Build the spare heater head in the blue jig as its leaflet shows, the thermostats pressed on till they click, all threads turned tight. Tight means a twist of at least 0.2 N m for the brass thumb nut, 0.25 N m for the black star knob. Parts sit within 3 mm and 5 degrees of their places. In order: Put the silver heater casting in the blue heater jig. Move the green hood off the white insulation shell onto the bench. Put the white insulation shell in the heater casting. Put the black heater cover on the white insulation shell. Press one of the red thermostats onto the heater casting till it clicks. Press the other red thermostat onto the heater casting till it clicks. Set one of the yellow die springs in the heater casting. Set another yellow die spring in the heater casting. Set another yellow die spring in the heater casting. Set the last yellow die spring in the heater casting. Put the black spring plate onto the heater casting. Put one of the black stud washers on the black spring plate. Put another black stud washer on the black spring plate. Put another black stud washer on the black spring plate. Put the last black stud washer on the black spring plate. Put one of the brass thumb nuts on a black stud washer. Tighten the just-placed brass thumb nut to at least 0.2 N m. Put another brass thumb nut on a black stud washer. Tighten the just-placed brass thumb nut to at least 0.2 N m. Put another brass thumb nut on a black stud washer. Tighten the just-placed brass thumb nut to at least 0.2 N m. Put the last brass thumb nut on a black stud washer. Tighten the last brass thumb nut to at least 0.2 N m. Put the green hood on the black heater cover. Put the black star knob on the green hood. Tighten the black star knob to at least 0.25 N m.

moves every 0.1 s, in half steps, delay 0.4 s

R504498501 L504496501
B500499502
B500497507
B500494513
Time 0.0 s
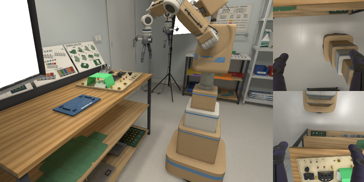C523 R563537589500600500456500410126t500426646i500574647e614466615 L516550517500600500544500590126t500575646i500426647e550472474

L503498502 B499491520
B499487528
B499484535
B499481542
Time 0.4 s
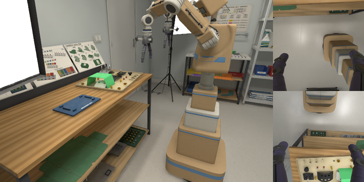C523 R562537589500600500458501409126t500426646i500574647e614466616 L517550516500600500542499591126t500575646i500426647e552472474

B499478548
B499476553
B499473558
B499470564
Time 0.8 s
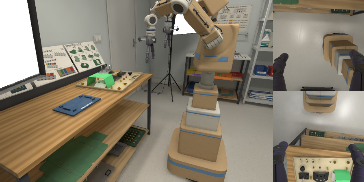C523 R562537586500600500469501405126t500426646i500574647e610466618 L526550509500600500531499595126t500575646i500426647e563472471

B499468569
L503496502 B500467573
B500465576
B500463581
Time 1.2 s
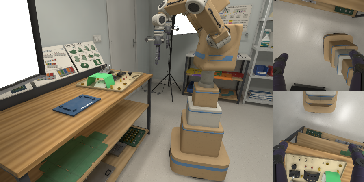C523 R562537583500600501483501401126t500426646i500574647e604466622 L537551501500600501517499599126t500575646i500426647e582472470

B499462584
B499461586
B500460586
B500459588
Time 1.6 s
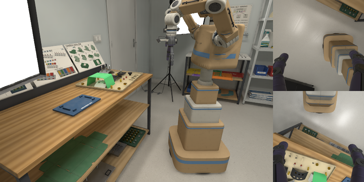C523 R562538578500600501505501400126t500426646i500574647e595466626 L556551493500600501494499600126t500575646i500426647e607472472

B500460587
B500459590
B500460587
B500460588
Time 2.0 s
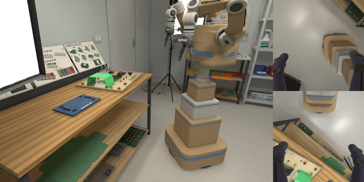C523 R565538573500600501533501406126t500426646i500574647e584466628 L583550489500600501467499594126t500575646i500426647e634472481

B499462583
B499461583
B500464578
B500466575
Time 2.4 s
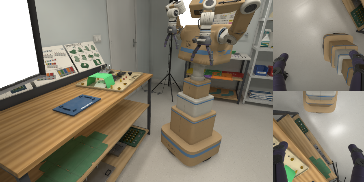C523 R567537569500600501553501415126t500426646i500574647e573466626 L604550491500600501447499585126t500575646i500426647e658472497

B499468571
B499469567
B499472561
B499474556
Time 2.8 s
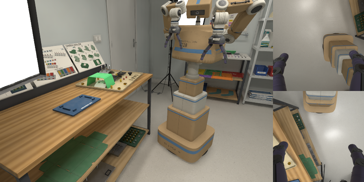C523 R572538565500600501573501432126t500426646i500574647e564466623 L627550500500600501427499568126t500575646i500426647e676472517

B499476552
B500479545
B500482538
B499485532
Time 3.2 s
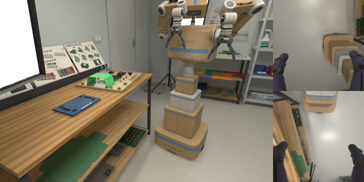C523 R575537564500600500584501445126t500426646i500574647e557466619 L641550509500600500416499554126t500575646i500426647e687472535

B499489525
B500492518
B500495511
hold
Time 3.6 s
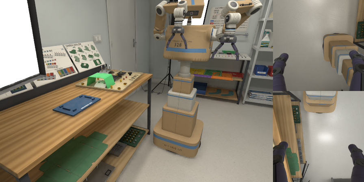C523 R577538563500600500589501455126t500426646i500574647e553466615 L648550515500600500411499545126t500575646i500426647e691472547

hold
hold
hold
R501500506501498496500
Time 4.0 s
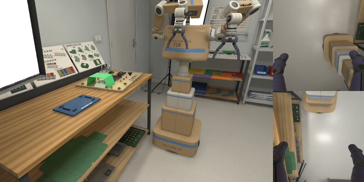C523 R578538563500600500590500457126t500426646i500574647e552466614 L650550517500600500410499543126t500575646i500426647e693472551

R502504507503496490500
R504508508505494484500
R506508509507492478500
R507510510508490473500e448528479
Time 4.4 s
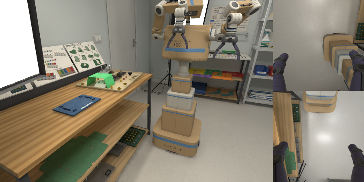C523 R578538563502600501591499458126t500426646i500574647e551466614 L650550517500600500410500543126t500575646i500426647e693472551

R507510510508490466500e436538475
R506510509508490459500e424546478
R500508507506490455500e416556482
R492506507504492451500e406570485
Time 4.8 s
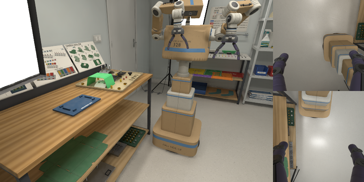C523 R580540564518598506592486463126t500426646i500574647e542469612 L650550517500600500410499543126t500575646i500426647e693472551

R482504504502496447500e399584495
R470506500499500444500e395596507
R454510498495506446500e397606521
R435514497492512447500e398616536
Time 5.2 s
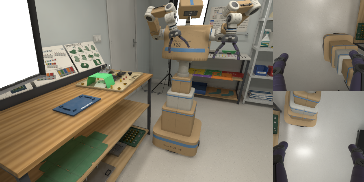C523 R581542565544589512587462467126t500426646i500574647e524481608 L650550517500600500410499543126t500575646i500426647e693472551

R417522498490518450500e404618556
R399532502488526456500e413618577
R381544509486532462500e423612597
R363556520484538471500e433602617
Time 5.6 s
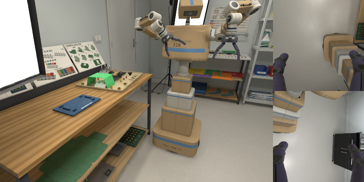C523 R573543564574566507565431467126t500426646i500574647e502502613 L650550517500600500410499543126t500575646i500426647e693472551

R355564537488540483500e452582629
R349572555489544494500e462562641
R345574574492544507500e474538645
R349568592496542519500e487510645
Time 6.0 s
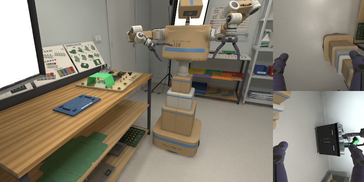C523 R545553565588542479533413464126t500426646i500574647e485525633 L650550517500600500410499543126t500575646i500426647e693472551

R354562606500538530500e496486636
R360550618506532539500e504456628
R378532621511522543500e512436604
R388516624516516549500
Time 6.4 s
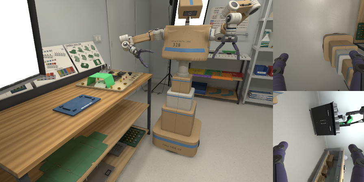C523 R517566578577544454526412460126t500426646i500574647e479534664 L650550517500600500410500543126t500575646i500426647e693472551

R404500618522508551500e521404566
R424484605526500549500e521406536
R438476593531492545500e519402514
R452470574532488541500e519402492
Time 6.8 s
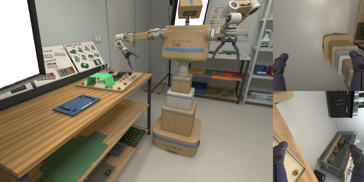C523 R486575605548569446546428448126t500426646i500574647e481520689 L650550517500600500410500543126t500575646i500426647e693472551

R466466559531484538500e521402478
R476464542529480534500e521410466
R485466531530478530500e520418453
R492472517526478525500
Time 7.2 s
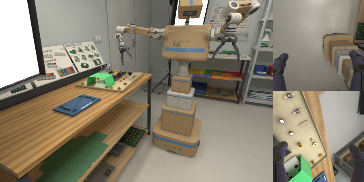C523 R473572622527588462565454440126t500426646i500574647e486500694 L650550517500600500410500543126t500575646i500426647e692472551

R496476509524478521500
R500480503520480517500
R503484500518484513500
R503488500513486510500
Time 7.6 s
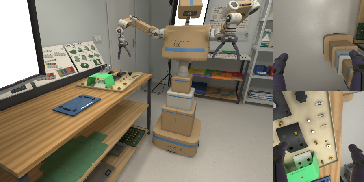C523 R468566629510598484581482445126t500426646i500574647e490483686 L650550517500600500410500543126t500575646i500426647e692472551

R504492498508490506500
R504494501505494504500
hold
hold
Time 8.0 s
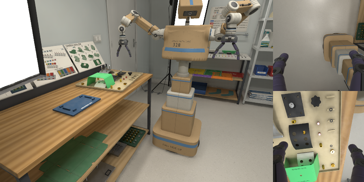C523 R468563629501600498589498455126t500426646i500574647e493475677 L650550517500600500410500543126t500575646i500426647e693472551

R502498501
hold
R500498503
R492502517
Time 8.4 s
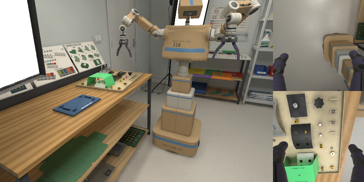C523 R468563629500600500590500456126t500426646i500574647e493474675 L650550517500600500410500543126t500575646i500426647e693472551

R481510533500498500500
R467518555500496500500
R452524574500496500500
R445530584500496500500
R441532586500496503500
R441530586500494503500
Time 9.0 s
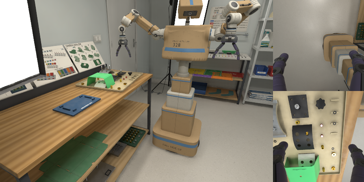C523 R464565635500600500591500458126t500426646i500574647e492477679 L650550517500600500410500543126t500575646i500426647e693472551

R443530587
R443530587502496501500
R441530589503496502500
R445528584502494504500
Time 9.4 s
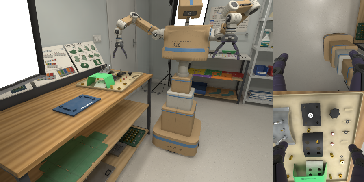C523 R451572652501600499592499461126t500426646i500574647e491482686 L650550517500600500410500543126t500575646i500426647e693472551

R447526581
R461520563502496501500
R472512544
R486506522
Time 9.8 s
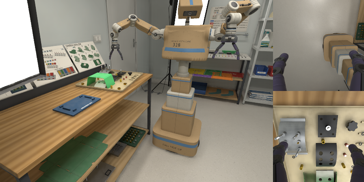C523 R439579669501600500593499464126t500426646i500574647e488488688 L650550517500600500410500543126t500575646i500426647e693472551

R497498508500500503500
hold
hold
hold
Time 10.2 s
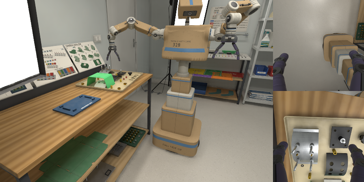C523 R432583679501600500594499466126t500426646i500574647e486492686 L650550517500600500410500543126t500575646i500426647e693472551

hold
R504496501
R506494499
hold
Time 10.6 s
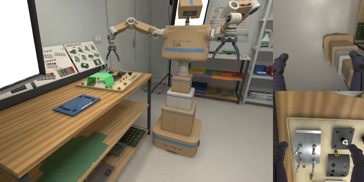C523 R432583679500600500594500466126t500426646i500574647e486492686 L650550517500600500410500543126t500575646i500426647e693472551

R504496501
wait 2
B503499501
B511495501
B521491500
B531488500
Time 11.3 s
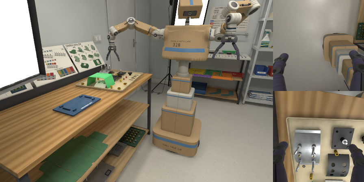C523 R432583679500600500594500466126t500426646i500574647e486492687 L650550517500600500410500543126t500575646i500426647e693472551

B537486501
B538485501
B534486501
B525490501
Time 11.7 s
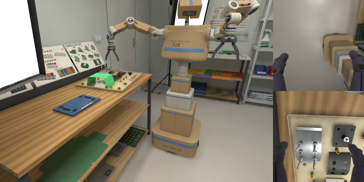C523 R428582675500600500594500466126t500426646i500574647e480492680 L645550513500600500410500543126t500575646i500426647e686472545

B515494500
hold
hold
hold
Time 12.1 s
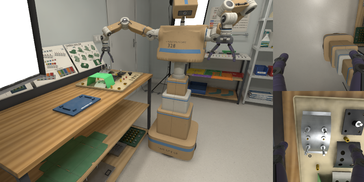C523 R415583662500600500594500466126t500426646i500574647e469492671 L633550501500600501409500542126t500575646i500426647e676472536

hold
hold
hold
hold
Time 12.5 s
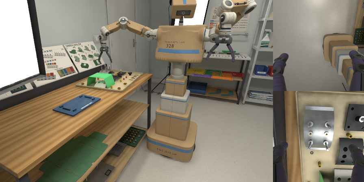C523 R415582662500600500594500466126t500426646i500574647e468492670 L633550501500600500409500542126t500575646i500426647e675472535

R504498501
R504512501
R503530502
R505546504
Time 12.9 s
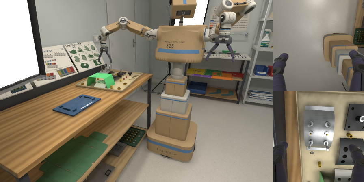C523 R414583662500600500594500466126t500426646i500574647e468492670 L632550501500600500409500542126t500575646i500426647e675472534

R503556502
R506562502
R504560501
R503552502
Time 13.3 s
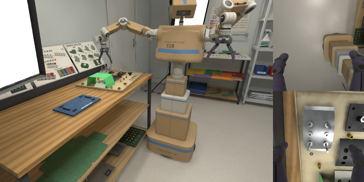C523 R414589662500600500594500466126t500426646i500574647e467496670 L632550501500600500409500542126t500575646i500426647e675472534

R502540501
R504532501
R503522502
R503510502
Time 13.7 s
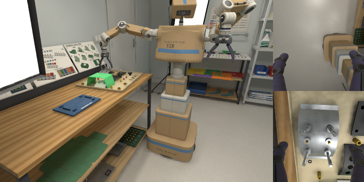C523 R415602662500600500594500466126t500426646i500574647e464504670 L632550501500600500409500542126t500575646i500426647e675472534

hold
hold
hold
hold
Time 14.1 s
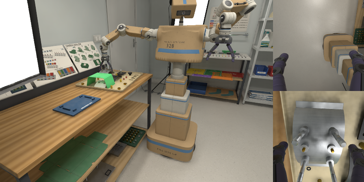C523 R415607662500600500594500466126t500426646i500574647e463508670 L632550501500600500409500542126t500575646i500426647e675472534

hold
R504494501
hold
hold
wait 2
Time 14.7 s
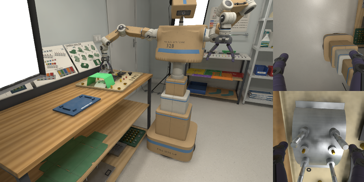C523 R415607662500600500594500466126t500426646i500574647e464508670 L632550501500600500409500542126t500575646i500426647e675472534

R503496500t500505500i500495500
hold
Rt500505500
Rt500504500i500496500
Ri500496500
Rt500503500i500496500
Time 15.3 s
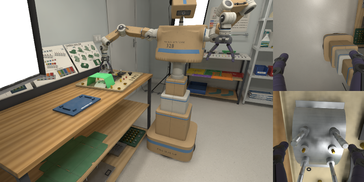C523 R414607662500600500594500466123t500430646i500570647e463508670 L632550501500600500409500542126t500575646i500426647e675472534

Rt500503500i500496500
Ri500496500
Rt500503500i500496500
Rt500503500i500496500
Rt500503500i500496500
Rt500503500i500501500
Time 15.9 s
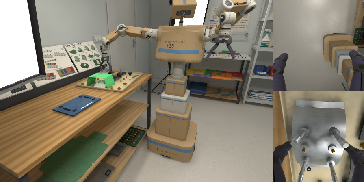C523 R414607662500600500594500466109t500436646i500562647e463508670 L632550501500600500409500542126t500575646i500426647e675472534

Rt500505501i500490501
Rt500521502i500465500
Rt500536499i500443492
Rt500541497i500439488
Rt500542495i500439486
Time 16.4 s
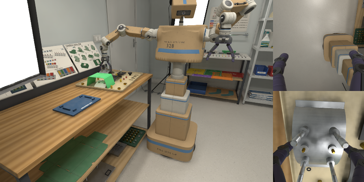C523 R414607662500600500594500466103t500440647i500559647e463508670 L632550501500600500409500542126t500575646i500426647e675472534

hold
R504492501
R506476502i500438486
R505454504
R504420501
R508398499
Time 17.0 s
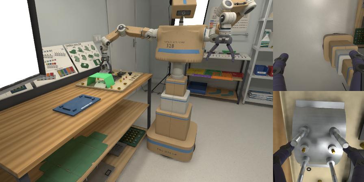C523 R415607662500600500594500466099t500441647i500558647e463508670 L632550501500600500409500542126t500575646i500426647e675472534

R516390482
R525402464500502500500
R538426439
R548448419500504500500
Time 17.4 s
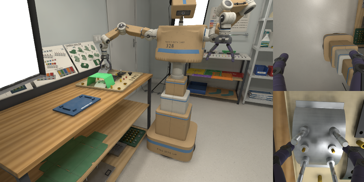C523 R415594662500600500594500466099t500441647i500558647e466499671 L632550501500600500409500542126t500575646i500426647e675472535

R555470406
R556482405500504497500
R559492404
R557494403498504499500
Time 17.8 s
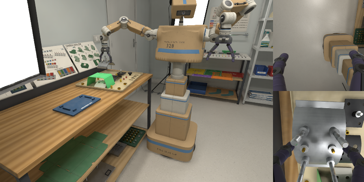C523 R420580652499600500594501465099t500441647i500558647e470488670 L632550501500600500409500542126t500575646i500426647e675472534

R557494403
R558492401498504499500
R557492403498504499500
R557492403498504499500
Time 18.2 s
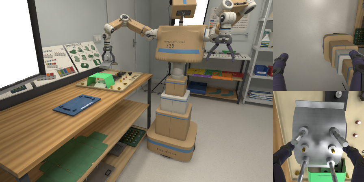C523 R431578632500600501593501463099t500441647i500558647e469486665 L632550501500600500409500542126t500575646i500426647e675472535

R556494405
R553494409496502499500
R541494428496502499500
R529492452498502499500
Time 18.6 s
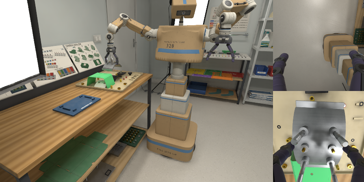C523 R442578612499600501591501459099t500441647i500558647e468484652 L632550501500600500409500542126t500575646i500426647e675472535

R516492475498502499500
hold
hold
hold
